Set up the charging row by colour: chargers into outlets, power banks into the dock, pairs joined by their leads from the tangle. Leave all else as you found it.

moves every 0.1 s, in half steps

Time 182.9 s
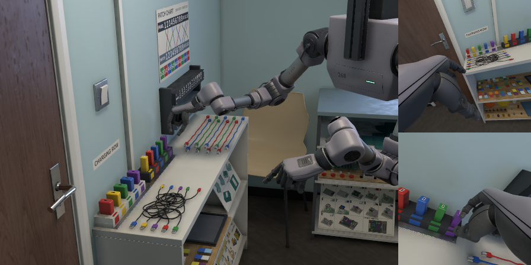C520 R471664717472596493411477540007t521528625i522565625m505534576r489532567l474533561e577636753 L558656568473591530596526507065t516507625i526395625m505459575r489462566l473464560e647658600

Lm500497499l499498500
Lr500499500
hold
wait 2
R506504475499490498500 L493504493499498498500t500492502i500502501
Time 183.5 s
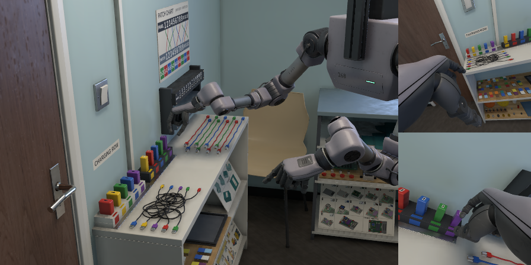C520 R471664717472596493411477540007t521528625i522565625m505534576r489532567l474533561e577636753 L558656568473591530596526507071t515512623i526395625m505456574r489460566l473463560e647658600

R514508447499478498500 L486510485497496495500t500489502i500505501
R518510423497470499500 L480512479496496493500t500487501i499508501
R520508412497464499500 L476514477496496490500t500495500i499509500
R522502411497462499500 L472516475495494489500t500496500i499510500
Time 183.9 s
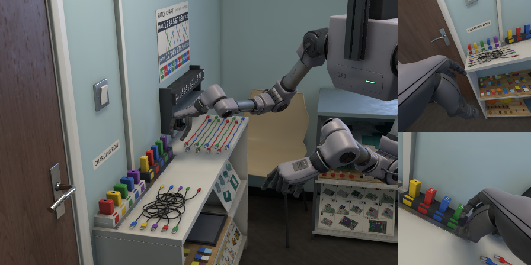C520 R475666703475596487405479522007t521528625i522565625m505534576r489532567l474533561e579643746 L554659564477593528597522509054t515499624i525404626m505456574r489460566l473463560e642657599

R522496408497462502500 L470518474494494490500t500497499i500504500
R524490407497462507500 L467518471493494488500i500504499
R522486408496464509500 L467518471491492486500t500486500i499513500m500500499r500500499l500500499
R520484412497464511500 L465518470491492486500t500499499i500501500m500500501r500500501l500499500
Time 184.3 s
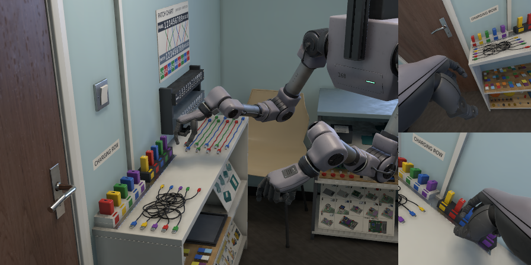C520 R480664683476595479403475497007t521528625i522565625m505534576r489532567l474533561e582650735 L548663558484596522598513513044t515494624i524414625m505456574r489460566l473463560e634653597

R520482412497464514500 L463520471493494485500i500498499m500500501r500500501
R518482413497464514500 L463520471493494485500
R517484414499464513500 L465518470491494486500t500503500
R514486418500464514500 L464518473491494486500
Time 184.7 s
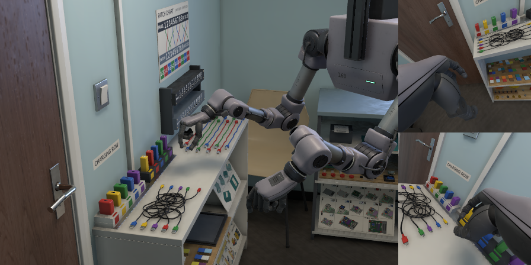C520 R484660665474592471410466472007t521528625i522565625m505534576r489532567l474533561e584655722 L540667551493598517598504517046t515495623i524412625m505456575r489460567l473462560e625648594

R513490416501464516500 L464518473491494486500l500501500
R512494417502466515500 L466518472491494486500
R510498418502466515500 L467516471491494486500
R509500416502464515500 L470516474491494486500
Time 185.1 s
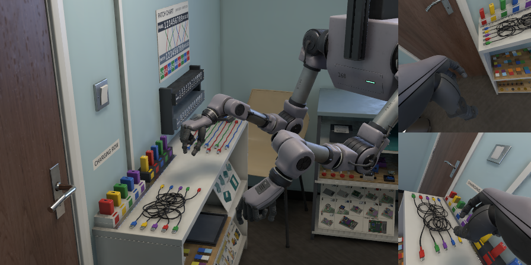C520 R486659646471589465425457450007t521528625i522565625m505534576r489532567l474533561e585657708 L533671545503599512598494521047t515496623i524412624m505456575r489460567l473463560e616642591

R507502418502464515500 L472514478493494488500
R509506416502464515500 L476512480493496488500
R510510414502466515500 L480508479492498491500
R511512413501466516500 L485506484493498493500
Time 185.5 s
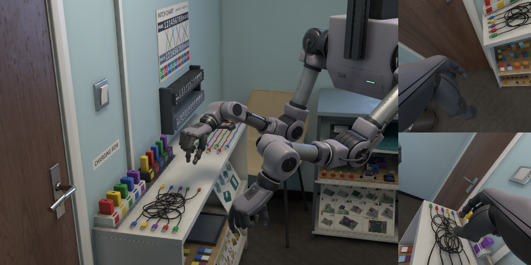C520 R488660628471587460445450433007t521528625i522565625m505534576r489532567l474533561e584657696 L528674540512599507596487524047t515496623i524412624m505456575r489460567l473463560e610636588

R515512410501464516500 L490506488494498494500
R515514415500464514500 L494504494
R518514413500464514500
R521514413497464514500
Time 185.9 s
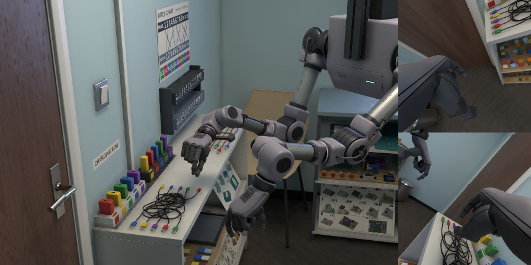C520 R491662609472584453470446421007t521528625i522565625m505534576r489532567l474533561e581654684 L527675539514599505596485526047t515496623i524412624m505456575r489460567l473463560e608634587

R523514412495464515500
R526512413495466515500
R529508415492466514500
R534502415488466515500
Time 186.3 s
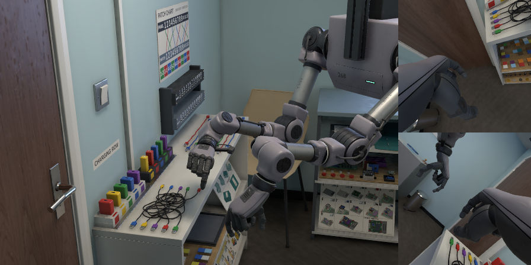C520 R496664593476580444493442419007t521528625i522565625m505534576r489532567l474533561e578650674 L527675539514599504596485526047t515496623i524412624m505456575r489460567l473463560e608634587

R536498418486468516500
R539492419487470517500
R539488423485472517500
R535486435485478514500
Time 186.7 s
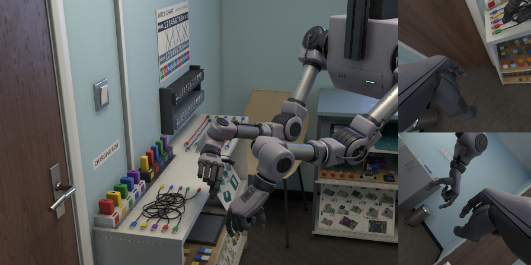C520 R504663575481571432519435426007t521528625i522565625m505534576r489532567l474533561e575645666 L527675539514599504596485526047t515496623i524412624m505456575r489460567l473463560e608634587

R529488449487482513500
R519492469 L500500500
R505496490497496502500
hold
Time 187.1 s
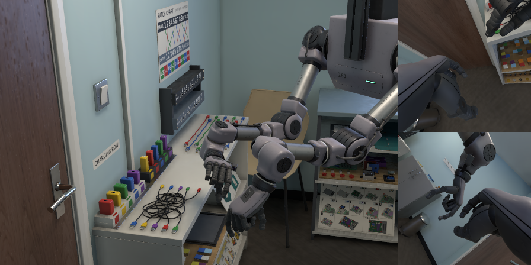C520 R510661565484564425531431434007t521528625i522565625m505534576r489532567l474533561e574642662 L527675538514599505596485526047t515496623i524412624m505456575r489460567l473463560e608634587

hold
hold
hold
B504499496
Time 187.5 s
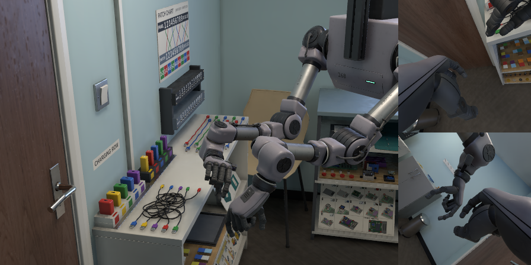C520 R510661565484564425531431435007t521528625i522565625m505534576r489532567l474533561e573642662 L527675539514599505596485526047t515496623i524412624m505456575r489460567l473463560e608634587

B514494484
L496498500 B527487467
L489496502500500500500 B540480452
B549475442
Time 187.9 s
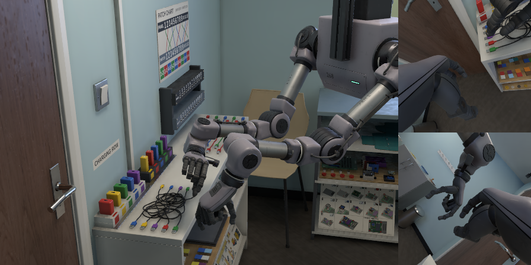C520 R487661579476564427524431432007t521528625i522565625m505534576r489532567l474533561e563642667 L501675551515599503598485515047t515496623i524412624m505456575r489460567l473463560e591634590

B552474438
B549475441
B543478448
B532484461
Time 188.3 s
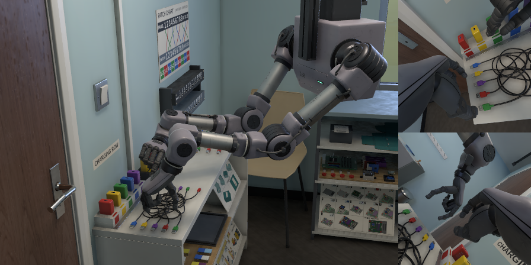C520 R452660606464564432513431429007t521528625i522565625m505534576r489532567l474533561e542642681 L462674576515599501599485499047t515496623i524412624m505456575r489460567l473463560e557634599

B519491477
hold
hold
hold
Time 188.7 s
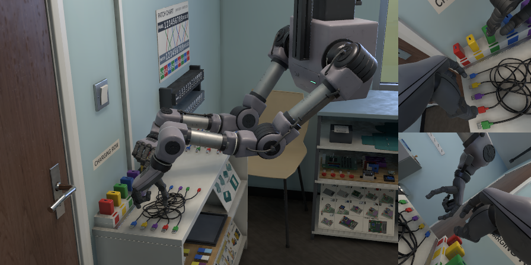C520 R449661610463564433511431428007t521528625i522565625m505534576r489532567l474533561e538642684 L458675579515599500599485497047t515496623i524412624m505456575r489460567l473463560e549634602

hold
hold
hold
hold
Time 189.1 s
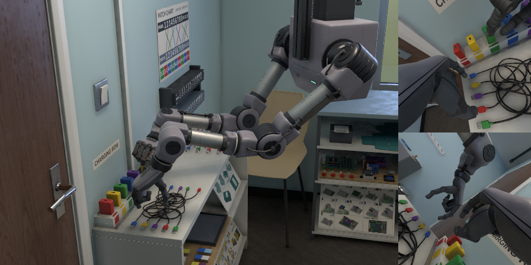C520 R449661610463564433511431428007t521528625i522565625m505534576r489532567l474533561e538642684 L458675579515599500599485497047t515496623i524412624m505456575r489460567l473463560e550634602

hold
hold
L497516499
L494532499
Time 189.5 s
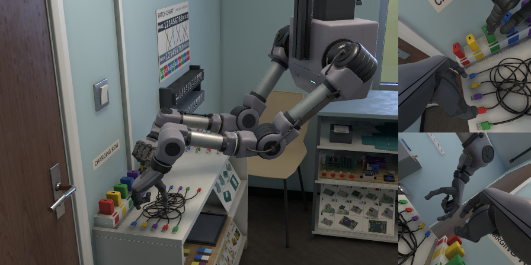C520 R449661610463564433511431428007t521528625i522565625m505534576r489532567l474533561e538642684 L457677579515599500599485497047t515496623i524412624m505456575r489460567l473463560e549634602

L494538499
L496534500500498500500
L497522499
L500508500
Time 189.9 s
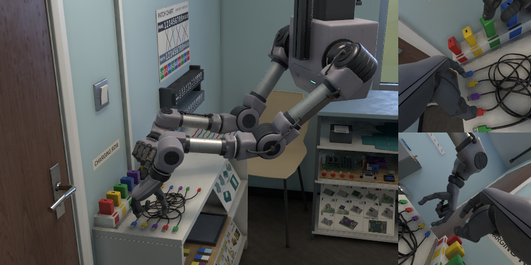C520 R449661610463564433511431428007t521528625i522565625m505534576r489532567l474533561e538642684 L457682579515599500599485497047t515496623i524412624m505456575r489460567l473463560e549633602

hold
hold
hold
L500514500
L500526500500502500500
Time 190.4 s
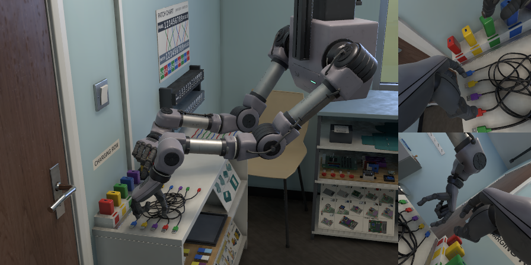C520 R449661610463564433511431428007t521528625i522565625m505534576r489532567l474533561e538642684 L457684579515599500599485497047t515496623i524412624m505456575r489460567l473463560e549634602

L502530499
L500524500
L500516500
L500510500
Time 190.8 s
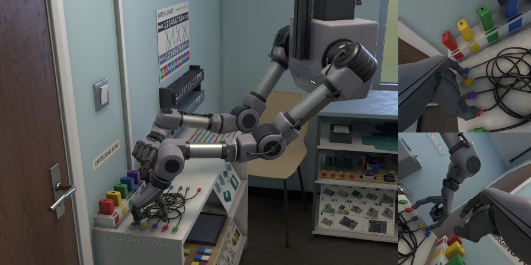C520 R449661610463564433511431428007t521528625i522565625m505534576r489532567l474533561e538642684 L457689579515599500599485497047t515496623i524412624m505456575r489460567l473463560e549634601

L508504497
L514500496
L517500494
L517500494
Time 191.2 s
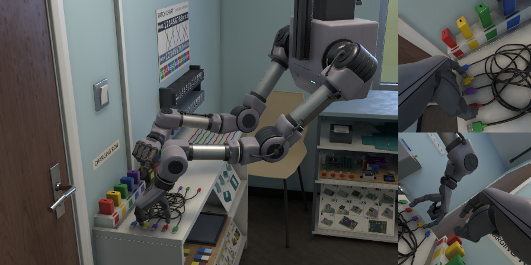C520 R449661610463564433511431428007t521528625i522565625m505534576r489532567l474533561e538642684 L459689578515599500599485497047t515496623i524412624m505456575r489460567l473463560e552636601

L516500495
L517500497
L519502497
L518500498
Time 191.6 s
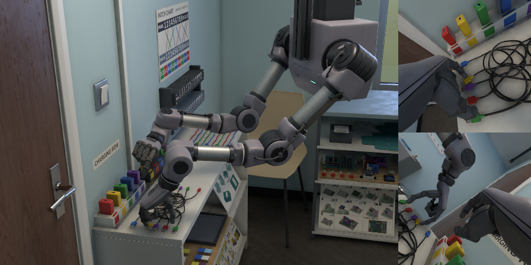C520 R449661610463564433511431428007t521528625i522565625m505534576r489532567l474533561e538642684 L463689577515599500599485497047t515496623i524412624m505456575r489460567l473463560e555639601

L518500498
L515498498
L509494499
L500486500
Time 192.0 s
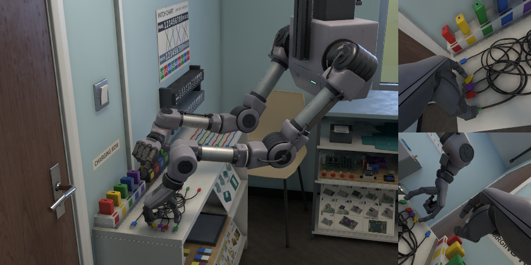C520 R449661610463564433511431428007t521528625i522565625m505534576r489532567l474533561e538642684 L466688577515599500599485497047t515496623i524412624m505456575r489460567l473463560e557641602

L497478502
L489474502
L454482510
L416492520
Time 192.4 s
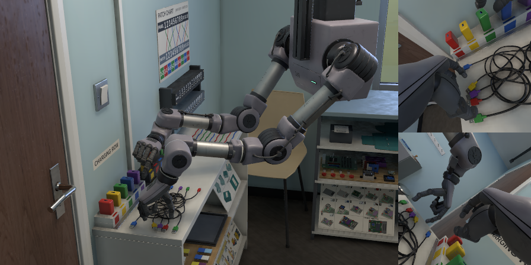C520 R449661610463564433511431428007t521528625i522565625m505534576r489532567l474533561e538642684 L460684579515599500599485497047t515496623i524412624m505456575r489460567l473463560e554638602

L411490523
L433486518
L469492507
L489498502
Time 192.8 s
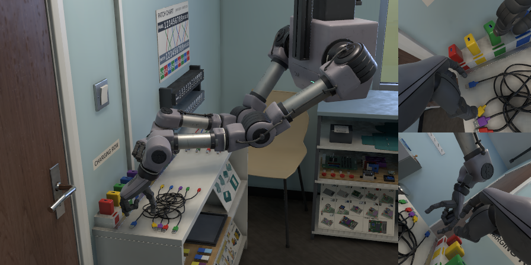C520 R449661610463564433511431428007t521528625i522565625m505534576r489532567l474533561e538642684 L448682582516599500599484497047t515496623i524412624m505456575r489460567l473463560e541623601

hold
hold
L501514502
L503526501499500503500
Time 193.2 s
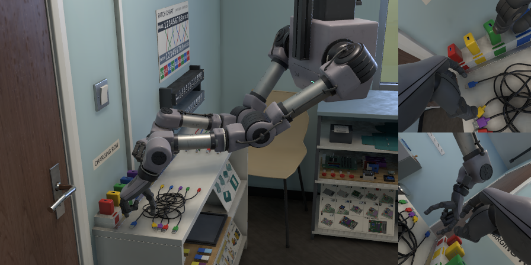C520 R449661610463564433511431428007t521528625i522565625m505534576r489532567l474533561e538642684 L448683582515599500599485497047t515496623i524412624m505456575r489460567l473463560e541623601

L503530501
L502524499
L499516498
L499510498
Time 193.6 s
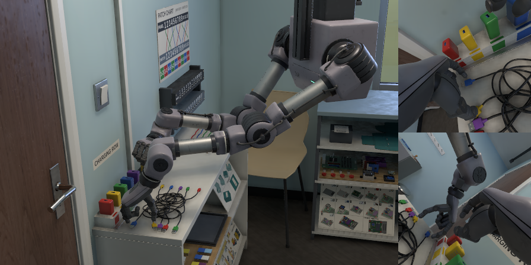C520 R449661610463564433511431428007t521528625i522565625m505534576r489532567l474533561e538642684 L448688582514599500599486497047t515496623i524412624m505456575r489460567l473463560e541623600

L506504499
L512502497
L517500494
L516500495
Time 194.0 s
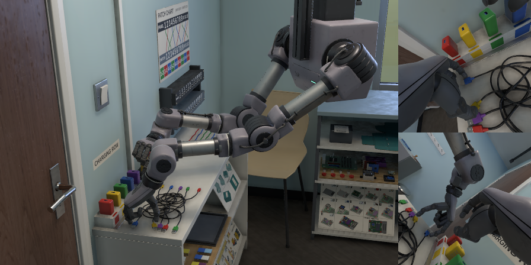C520 R449661610463564433511431428007t521528625i522565625m505534576r489532567l474533561e538642684 L451689581514599500599486497047t515496623i524412624m505456575r489460567l473463560e544627601

L510492496
L500486500
hold
L498496501
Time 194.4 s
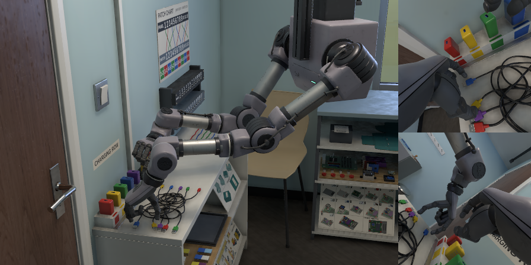C520 R449661610463564433511431428007t521528625i522565625m505534576r489532567l474533561e538642684 L451687581514599500599486497047t515496623i524412624m505456575r489460567l473463560e545628601

hold
hold
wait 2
L493500500500498504500t500497495i500503495
L487502501501494509500t500493491i500507491
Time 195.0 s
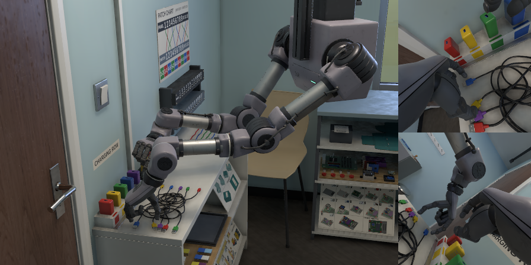C520 R449661610463564433511431428007t521528625i522565625m505534576r489532567l474533561e538642684 L451687581514599500599486497047t515495623i524412624m505456575r489460567l473463560e545628601

L485504502500494512500t500491487i499509487
L487506501500494512500t500490490i499509490
L486506500500494512500t500490494i499509495
L484506501500494512500t500490498i499510499
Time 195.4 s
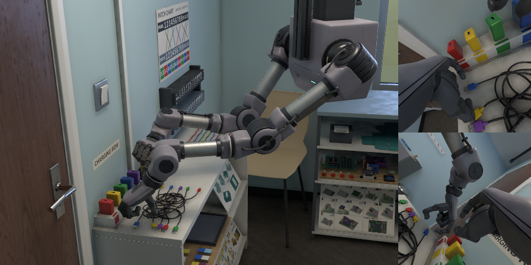C520 R449661610463564433511431428007t521528625i522565625m505534576r489532567l474533561e538642684 L447688581506600501600494501029t515484610i524424610m505456575r489460567l473463560e545629601

L484504501499494513500t500493499i499505499
L487504501499496510500i499505500
L491502501500498507500i500503500
hold
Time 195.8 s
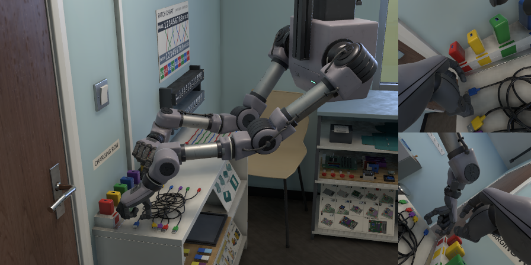C520 R449661610463564433511431428007t521528625i522565625m505534576r489532567l474533561e538642684 L444689581498600500600502505016t516475608i523433610m505456575r489460567l473463560e546629602

Lt500499500
Li500503499m500500499r500500499
Lt501491497i499511495m500500497r500500497l500499498
Lt500499500i500499500m500501500r500500499l500499500
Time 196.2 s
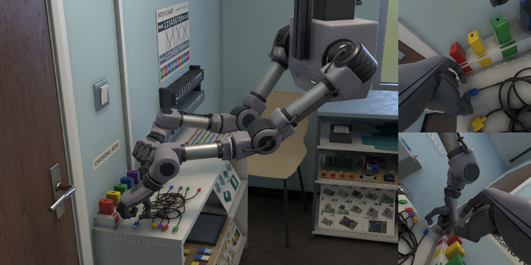C520 R449661610463564433511431428007t521528625i522565625m505534576r489532567l474533561e538642684 L444689581497600500600503505011t516472608i522438608m505456573r489460565l473463559e546630602

L502508499i500496501m500500501r500500501
L504524500500498500500l500500501
L504532500
L503526501
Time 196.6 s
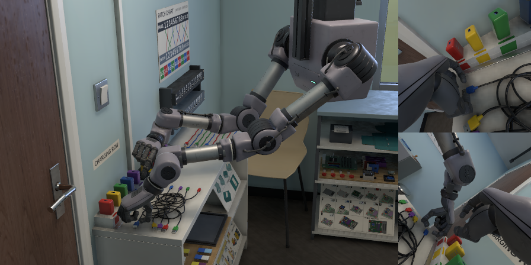C520 R449661610463564433511431428007t521528625i522565625m505534576r489532567l474533561e538642684 L445693581498600501600502506013t516473608i523434609m505456574r489460566l473462560e546630602

L499516498500500500500
L499512498
L500508500
hold
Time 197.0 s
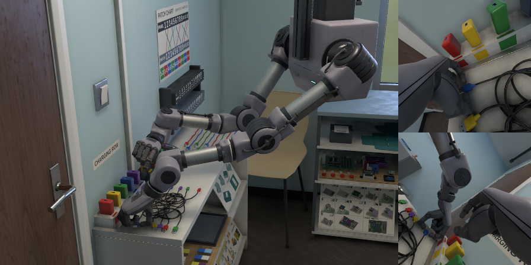C520 R449661610463564433511431428007t521528625i522565625m505534576r489532567l474533561e538642684 L444695581498600500600502506013t516473608i523434609m505456574r489460566l473462560e545629601

hold
Lt500496500i500503500
Lt500495500i500504500
Li500504500
L500502500i500504501
